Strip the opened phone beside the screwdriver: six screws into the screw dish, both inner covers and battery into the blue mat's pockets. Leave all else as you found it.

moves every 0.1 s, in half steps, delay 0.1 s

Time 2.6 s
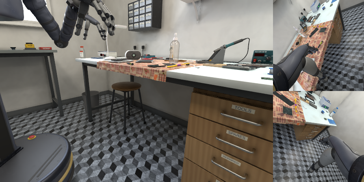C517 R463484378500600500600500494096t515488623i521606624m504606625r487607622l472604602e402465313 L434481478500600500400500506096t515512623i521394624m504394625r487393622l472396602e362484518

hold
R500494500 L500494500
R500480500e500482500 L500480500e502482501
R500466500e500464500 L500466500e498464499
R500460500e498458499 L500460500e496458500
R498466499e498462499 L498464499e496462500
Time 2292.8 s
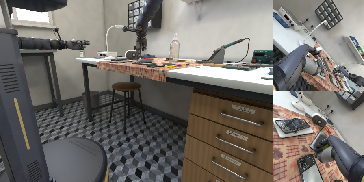C517 R503508502499599517500483599003t516538623i524556625m506555625r490543556l478542551e528423406 L403486529597500475475500403035t515478624i524428625m506428625r490460566l478461559e312483448

R504514498497492501500
hold
hold
R503512499t500513495i498492497m500496498
R503510499498504499500t500504499i499497499m500498499
R500510500498520499500t500499500i500501500m500501500
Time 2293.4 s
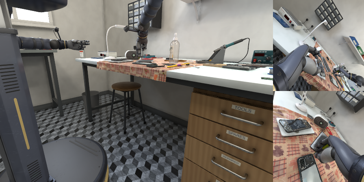C517 R503508502498599517496483599003t516538623i524557625m506555625r490543556l478542551e527421407 L403486529597500475475500403035t515478624i524428625m506428625r490460566l478461559e312483448

R498510499497540501500t500498500i500502500m500502500e496546488
R499510497497562501500t500497500i500503500m500504500e490552501
R497510498500578500500t500496500i500504500m500504500e481554521
R496510500500584500500t500493500i500507499m500509500r500498503l500498504
R496510502500584500500i500506500r500497504l500499503
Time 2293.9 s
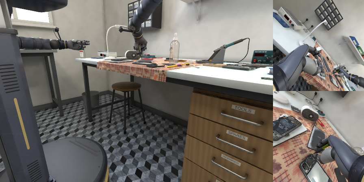C517 R503508502505599515538484591011t515534624i524560626m506559625r490543556l478542551e526431407 L403486529597500475475500403035t515478624i524428625m506428625r490460566l478461559e312483448

R496510502498586499500m500505500r500499505l501498506e457544570
R496510502498586499500t500498501r500499503l501500504e450538577
R496510502498586499500l500500503e442538575
R496510502497582501500i499499500r500500502l500500502e438536570
R496510502497568501500r500500502e444530557
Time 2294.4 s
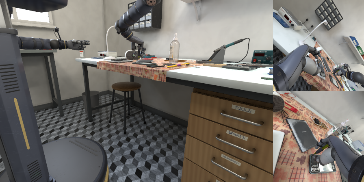C517 R503508503514599508592484535023t515528624i524566625m506566625r490540562l478540557e514442425 L403486529597500475475500403035t515478624i524428625m506428625r490460566l478461559e312483448

R497510501498552499500r500500502e456522543
R498510499498530499500r500500502l501500501
Rr500500502
Rr500500502
R501510498499500502500l500499501
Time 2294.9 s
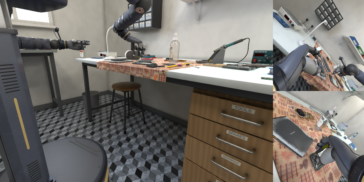C517 R502508503517599501599483497023t515528625i523565625m506566625r490540565l479540559e505446434 L403486529597500475475500403035t515478624i524428625m506428625r490460566l478461559e312483448

hold
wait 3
R499510497
Rt500505500i500496500m500497501
Rt500506500i500495500m500496501
Rt500506500i500495500m500495500
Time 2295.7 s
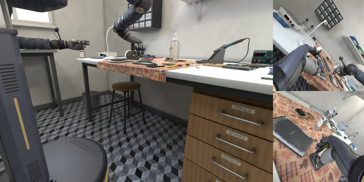C517 R502508503516599501599484497019t515530625i523564626m506565625r490540566l479539560e505446434 L403486529597500475475500403035t515478624i524428625m506428625r490460566l478461559e312483448

Rt500506500i500495500m500494500
Rt500505500i500495500m500494500
Rt500502500i500497500m500497500
Rt500505498i500497499m500499499l500500499
Rt501512495i499494497m500496497r500500497l501500498
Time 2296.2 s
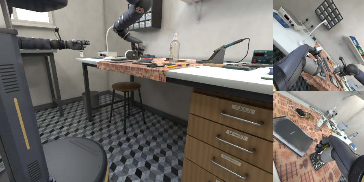C517 R502508503516599501599484497007t515536625i524559626m506558626r490540566l479539560e505446434 L403486529597500475475500403035t515478624i524428625m506428625r490460566l478461559e312483448

Rt502516494i499492497m500494497l501500497
R501512498t502517494i498492497m499494497r500500497
R501514498t502517493i498491496r500500497l501501497
R502514497499494502500t502518493i498490496m499493497r500500497
R502514497499490502500i498489496r500500497l500500498
R504514498497486501500r500500497l500500498
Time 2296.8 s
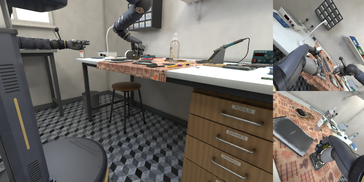C517 R502508503516599501599484499003t515539624i524558625m505556624r490540561l479539555e506446433 L403486529597500475475500403035t515478624i524428625m506428625r490460566l478461559e312483448

R504514498497480501500
R503514495500476500500t503518493m500496498r500501497l500501498
R503514495500474500500
R503514495499470502500
R503514495497466501500r500501499l500501499e526486471
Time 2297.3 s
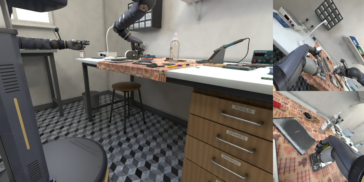C517 R502508503516599505597483518003t515538624i524557625m505555624r490541557l479540552e510445429 L403486529597500475475500403035t515478624i524428625m506428625r490460566l478461559e312483448

R503514495497462501500e527484470
R505514496499460502500e527486465
R505514496499460502500r499501499l500501499e526488464
R503514495498460499500e523486467
R503514495498460499500
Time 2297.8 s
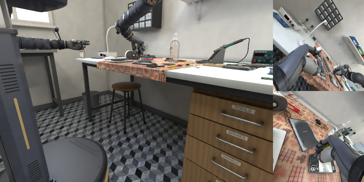C517 R502508503513599509585484550003t515538624i524557625m505555624r490542556l478541551e517440421 L403486529597500475475500403035t515478624i524428625m506428625r490460566l478461559e312483448

R505514496499460502500
R505514496499460502500
R505514496499460502500
R505514496497460501500
R505514496498460499500e515482474
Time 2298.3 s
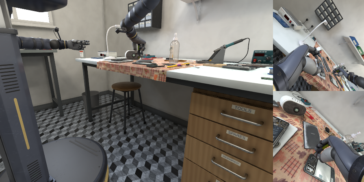C517 R502508502509599514560484578003t515538624i524557625m505555624r490542556l478542551e523435411 L403486529597500475475500403035t515478624i524428625m506428625r490460566l478461559e312483448

R504514498500460500500e512482477
R505514496499460502500e511482479
R507514497499460502500i497488496m501497499r500501500
R506514499497462501500
R504514498497468501500
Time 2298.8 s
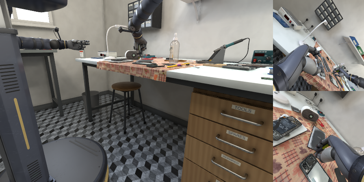C517 R503508502503599516527483595003t515538624i524557625m506555624r490542556l478542551e526429405 L403486529597500475475500403035t515478624i524428625m506428625r490460566l478461559e312483448

R504514498500472500500
R504514498500476500500t502517494i498489495m500497499
R504514498497478501500
R503514499497482501500t502515494m500498499
R503514499498488499500i498489496
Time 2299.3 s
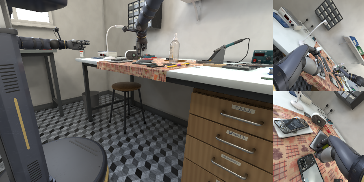C517 R503508502499599517502483599003t515539624i523558625m506555625r490543556l478542551e528423406 L403486529597500475475500403035t515478624i524428625m506428625r490460566l478461559e312483448

R502514497498494499500
Rt502517494i498489496m500497499
Rt502518493i498488495
R503514499499500502500m500496498
hold
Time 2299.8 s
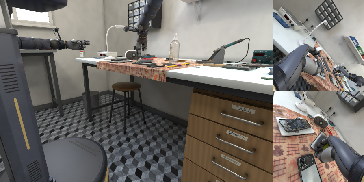C517 R503508502499599517496483599003t515539624i524558625m506556625r490543556l478542551e528421407 L403486529597500475475500403035t515478624i524428625m506428625r490460566l478461559e312483448

R501514498
hold
Rt503513495i497491497m500497499
R501512498t501505499i499497499m500499500
R500510500497504501500t500499500i500501500m500501500
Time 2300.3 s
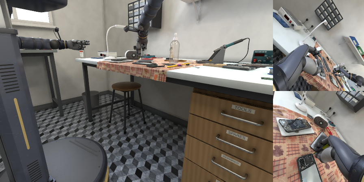C517 R503508502498599517496483598003t515538624i524557625m507556624r490543556l478542551e528421407 L403486529597500475475500403035t515478624i524428625m506428625r490460566l478461559e312483448

R500510500497520501500t500498500i501502500m500502500
R498510499498540499500t500497500i500503500m500504500e496546488
R497510498498560499500t500497500i500504500m500505500e489556498
R496510500500576500500t501493500i499507500m500507500r500498504l500498504e482558517
R497510501500584500500i499505500r500499503l500499503e474552540
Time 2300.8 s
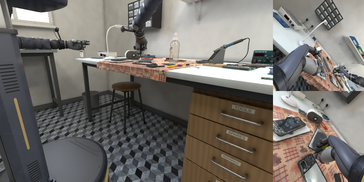C517 R503508502503599515523484596011t514535624i525561625m507560625r490543556l478542551e527429405 L403486529597500475475500403035t515478624i524428625m506428625r490460566l478461559e312483448

R496510502500586500500r500498507l501498506e465548558
R494510501500586500500t500498500m500502501l501500503e457546567
R496510500498586499500r500500504l500500503e450542575
R496510502497586501500r500500502l500500502e442540575
R498510503497582501500r500500502e437536571
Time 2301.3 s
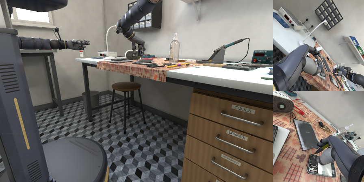C517 R503508503513599510585484550022t515529624i524566625m507566625r490541563l478540557e517440420 L403486529597500475475500403035t515478624i524428625m506428625r490460566l478461559e312483448

R496510502498568499500e446526558
R497510501498552499500r500500502l501500501
R500510500497530501500
hold
Rl500499501
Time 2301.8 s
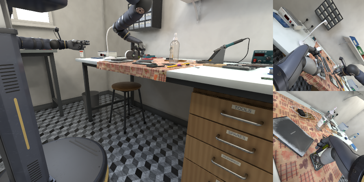C517 R502508503516599501599484498022t515528624i524566625m507566626r490541566l479540559e505446434 L403486529597500475475500403035t515478624i524428625m506428625r490460566l478461559e312483448

hold
hold
R498510499
hold
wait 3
Rt500503500i500496500m500495500
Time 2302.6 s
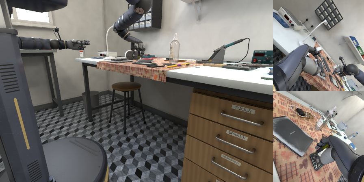C517 R502508503516599501599484497022t515528624i524566625m507566626r490541566l478539560e505446434 L403486529597500475475500403035t515478624i524428625m506428625r490460566l478461559e312483448

Rt500504500i500495500m500494500
Rt500504500i500495500m500494500
Rt500504500i500495500m500494500
Rt500503500i500495500m500495500
Rt500504500i500495500
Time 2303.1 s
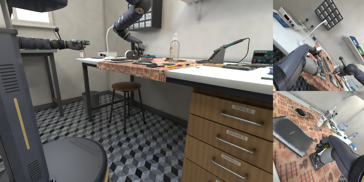C517 R502508503516599501599484497011t515533624i524560626m507558626r490541566l478539560e505446434 L403486529597500475475500403035t515478624i524428625m506428625r490460566l478461559e312483448

Rt500504500i500500499m500499499
Rt500501500i499498499m500497499
Rt501507497i499494498m499494497r500500498l501500498
Rt501514495i498490497m499491496r500500497
Rt502517493i498489496m499490495l501500497
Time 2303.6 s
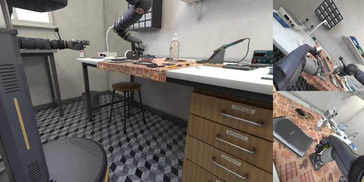C517 R502508503516599501599484497005t515537624i524558625m506556625r490540565l479539559e505446434 L403486529597500475475500403035t515478624i524428625m506428625r490460566l478461559e312483448

R498512499r500500497
R499514497t502517493i498489496r500500497l501500497
R501514498499494502500t501516494m500493497r500500497
R501514498499490502500r500500497l500501498
R501514498499484502500m500495498r500500497l500500498
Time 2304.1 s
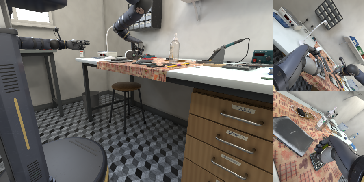C517 R502508503516599501599484500002t515538623i525557625m506552624r490540561l479539555e505446433 L403486529597500475475500403035t515478624i524428625m506428625r490460566l478461559e312483448

R501514498499480502500
R500514496499476502500t501515494m500496498r500501497l500501498
R500514496500474500500
R502514497499470502500t501514495i497490496m500497498
R502514497499464502500t501513495r500501499l500501499e526486471
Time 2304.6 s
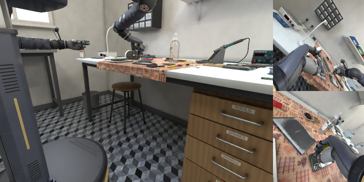C517 R502508503516599505596483520002t515538623i525557625m507552624r490541557l479540552e510445429 L403486529597500475475500403035t515478624i524428625m506428625r490460566l478461559e312483448

R502514497499462502500m499497499
R502514497499460502500
R502514497499460502500t501515495i497489496r499501499l500501499
R500514496499460502500
R502514497497460501500
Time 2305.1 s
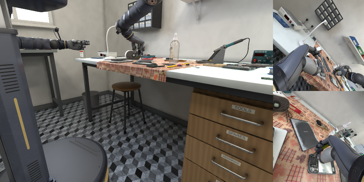C517 R502508503513599510583483553002t515538623i524557625m506552624r490542556l478542551e517441420 L403486529597500475475500403035t515478624i524428625m506428625r490460566l478461559e312483448

R503514495497458501500e522484466
R503514495499458502500t501514495r500501500e522480466
R503514495499460502500t501513495i498490496e518482469
R503514495499460502500t500512496i498490497m501498500e516482472
R502514497497460501500t500511496m501499500e514488471
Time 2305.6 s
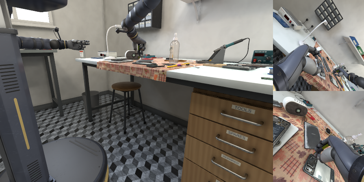C517 R503508502509599514557483580002t515538624i524557626m506552624r490543556l478542551e523436411 L403486529597500475475500403035t515478624i524428625m506428625r490460566l478461559e312483448

R502514497497460501500e512488474
R502514497499460502500t500509497i498492497m500499500e511482479
R502514497499462502500t500507497m500501500e510480485
R502514497499464502500t500506498i499493497
R504514498497466501500t500506498
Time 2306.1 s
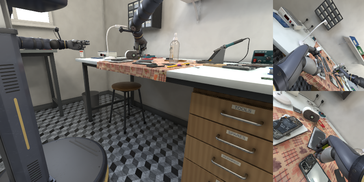C517 R503508502503599516524483596003t515537624i524557626m506553625r490543556l478542551e526430405 L403486529597500475475500403035t515478624i524428625m506428625r490460566l478461559e312483448

R502514497497470501500t500509497i498491497m500499500l500500501
R502514497499476502500t501514495i497489496m500497499
R502514497499480502500t501515495m500496499
R502514497497482501500i497489496l501500500
R501514498497486501500t502514495
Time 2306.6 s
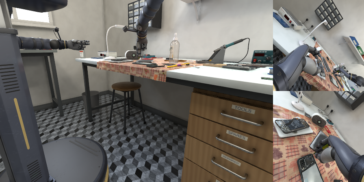C517 R503508502499599517500483599002t514538623i524557626m506553625r490543556l478542551e528424405 L403486529597500475475500403035t515478624i524428625m506428625r490460566l478461559e312483448

Rt501512496i498490497m500497499
Rt501510497i498491497m500499500
Rt501509497
Rt501507498i498493497m501500500
Rt501505498
Rt501504499i499494498m500501500r500500501l500499501
Rr500499501
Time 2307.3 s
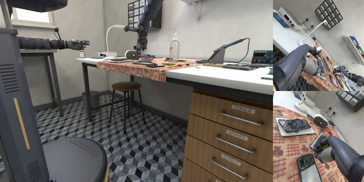C517 R503508502498599517496483599003t514537624i524557626m506553625r490543556l478542551e528422407 L403486529597500475475500403035t515478624i524428625m506428625r490460566l478461559e312483448

Ri499495499
R499512497t500502499i499499499r500500499
R499510497498502499500t500499500i500501500r500501499l500501499
R498510499498518499500t500498500i500502500m501502500
R498510499497540501500t500496500i500503500m501504500
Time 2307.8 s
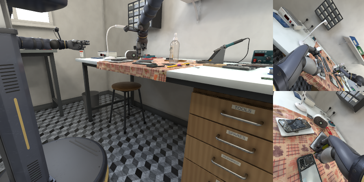C517 R503508502499599516497484599004t514536624i525558626m506553625r490543557l478541552e528422406 L403486529597500475475500403035t515478624i524428625m506428625r490460566l478461559e312483448

R497510498499562502500t500496500i500504500m501505500e488556500
R496510500500578500500t501493500i499508499m500513500r500500503l500500501e481556519
R494510501500584500500i499506500m500513500r500498506l501497504e473552542
R496510502500584500500m499508500r500499504l501497506e466546557
R496510502498584499500m500501500r500498505l501499504e458542568
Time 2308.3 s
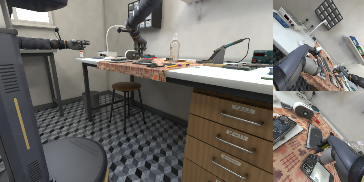C517 R503508502507599514552484584021t515529624i524565625m507566625r490543559l478541552e524435409 L403486529597500475475500403035t515478624i524428625m506428625r490460566l478461559e312483448

R497510501497586501500m500498500r500498504l500500502e450542575
R496510502497586501500i500499499m500498500l500500502e442540575
R496510502498582499500r500500502e437536571
R496510502498570499500e443530559
R497510501498552499500r500500501l501500501e456520543
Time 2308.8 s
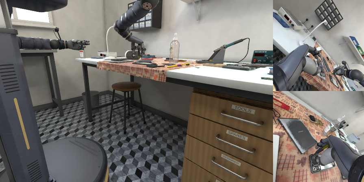C517 R503508503515599505596484522023t515528624i524566625m506566625r490540565l478539558e511445428 L403486529597500475475500403035t515478624i524428625m506428625r490460566l478461559e312483448

R498510499497528501500l501500501
R498510499499510502500
Rl500500501
R501510498
hold
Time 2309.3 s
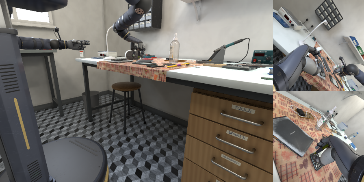C517 R502508503516599501599484497023t515528624i524565625m506566625r490540566l479539559e505447433 L403486529597500475475500403035t515478624i524428625m506428625r490460566l478461559e312483448

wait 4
R499510497t500502500i500498500m500496500
Rt500503500i500497500
Rm500496500
Rt500503500i500497500m500495500
Rt500503500i500497500
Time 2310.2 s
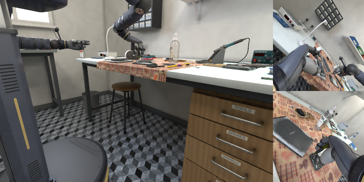C517 R502508503516599501599484497018t515530624i524563625m506562625r490540566l478539559e505447433 L403486529597500475475500403035t515478624i524428625m506428625r490460566l478461559e312483448

Ri500497500m500495500
Rt500503500i500496500
hold
Rt500503501i500496501m500501500
Rt500503501i500501500m500501500
Rt500504500
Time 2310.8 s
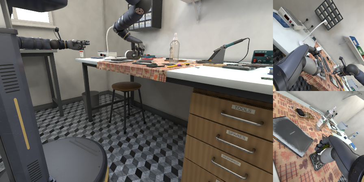C517 R502508503516599501599484497008t515534624i524558626m506557625r490540566l478539559e505447433 L403486529597500475475500403035t515478624i524428625m506428625r490460566l478461559e312483448

Rt500506497i499496498m500495498r500500499
Rt501512495i498491498m499492497r500500497l501500497
Rt502518492i498489496m499490495
Rr500500497
R501512498i498490496m500493497r500500497l501500498
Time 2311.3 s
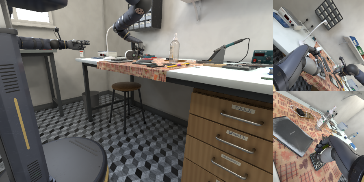C517 R502508503516599501599484497003t516537623i524557625m506554624r490540564l479539557e505447433 L403486529597500475475500403035t515478624i524428625m506428625r490460566l478461559e312483448

R501514498t501517494m500494498l501500498
R501514498499494502500r500500497l500500498
R501514498497490501500r500500497l500500498
R502514497497486501500
R502514497499480502500r500501498l500501498
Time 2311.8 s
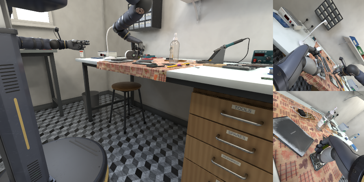C517 R502508503516599501599484501003t515538624i524557625m506554624r490540560l479540554e506447433 L403486529597500475475500403035t515478624i524428625m506428625r490460566l478461559e312483448

R503514495500476500500
R502514494500474500500
R502514494499468502500i498489496r500501499l500501499
R503514495497464501500
R503514495497462501500e526486471
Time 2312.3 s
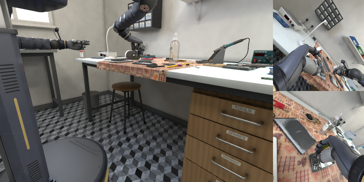C517 R502508503516599506596483524003t516538624i524557625m506554624r490541558l479541552e511445427 L403486529597500475475500403035t515478624i524428625m506428625r490460566l478461559e312483448

R503514495497462501500r499501499l500501499e527482470
R503514495499460502500
R503514495499460502500t501516494i498490497m500495498r499501499
R503514495497460501500
R505514496497460501500
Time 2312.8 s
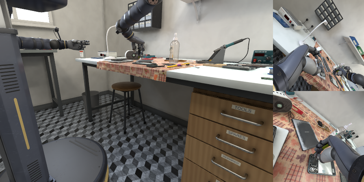C517 R502508503513599511581483557002t515538624i524557625m506554624r490542556l478542551e518441418 L403486529597500475475500403035t515478624i524428625m506428625r490460566l478461559e312483448

R505514496499460502500t500513495i497491496m500496498r500501500
R503514495499460502500t500512496i497492497e519482467
R503514495498460499500t500510496i498493497m500497498e517478473
R505514496498460499500t500511496
R505514496497460501500i498492497m500497499
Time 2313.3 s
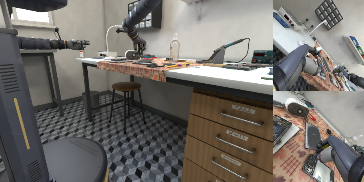C517 R503508502509599515554483583003t515537624i524556625m506554624r490543556l478542551e524435409 L403486529597500475475500403035t515478624i524428625m506428625r490460566l478461559e312483448

R505514496499460502500t501515494i497491496m500495498
R505514496499462502500t501516494i497490496
R505514496497464501500t501517494i498489496m500494498
R505514496497466501500i498488496
R504514498497470501500
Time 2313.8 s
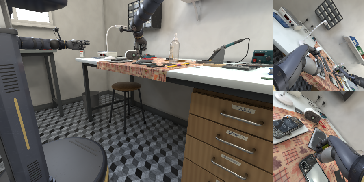C517 R503508502503599516521483596002t515538623i524557625m506554625r490543556l478542551e527430404 L403486529597500475475500403035t515478624i524428625m506428625r490460566l478461559e312483448

R504514498497476501500t501515494i497489496e503476507
R504514498500480500500t501513495i497491496m500495497e502476508
R502514497500484500500t501511496m500496498e500484512
R502514497497486501500t500510497i498492497m500497499e499490509
Rt500511496i498492497e498496511
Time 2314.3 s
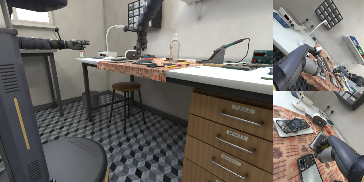C517 R503508502499598517499483598003t515538624i524556625m506554625r490543556l478542551e528423406 L403486529597500475475500403035t515478624i524428625m506428625r490460566l478461559e312483448

Rt501512496i497491497
Ri497491497m500496498
Rt501511496
hold
Rm500497499
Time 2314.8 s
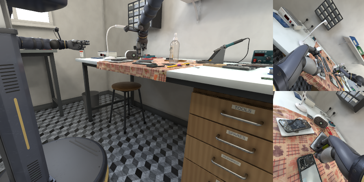C517 R503508502498599517496483598003t515537624i524556626m506554625r490543556l478542551e528422407 L403486529597500475475500403035t515478624i524428625m506428625r490460566l478461559e312483448

Rt500508497i498493497m500498499
R502512497t500503499i499498499m500499499
R501510498498504499500t500499500i500501500m500501500
R499510497498520499500t500498500i500502500m500502500
R498510499497540501500t500497500i500503500m500504500
R497510498497560501500t500496500i500504500m500504500e488556500
R496510500498576499500t500493500i500508499m500510500r500499502l501498502e481556519
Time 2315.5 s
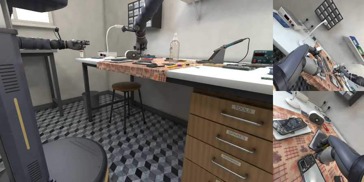C517 R503508502502599516517484597009t515534624i524560626m506558625r490543556l478542551e527427404 L403486529597500475475500403035t515478624i524428625m506428625r490460566l478461559e312483448

R496510500500584500500i500506499r500498506l500499503e472554539
R497510501500586500500i500503500m500505501r500499504l500499504e466548557
R496510502498586499500r500499503l500499503e457544570
R496510502498586499500r500500502l501498504e450542575
R496510502498586499500t500500501e442540575
